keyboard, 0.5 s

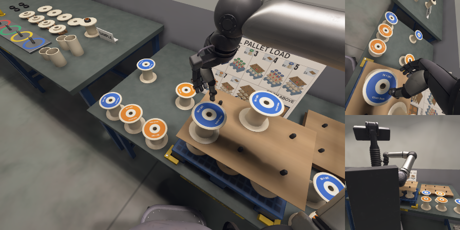R 87 314 291, 20 92 -34, -41 40 82, 51, tips 13 7 104, 17 71 105, 3 71 105, -11 72 102. Base. Camera 634, 0 82 57, 100 0 0

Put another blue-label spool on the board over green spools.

> r38
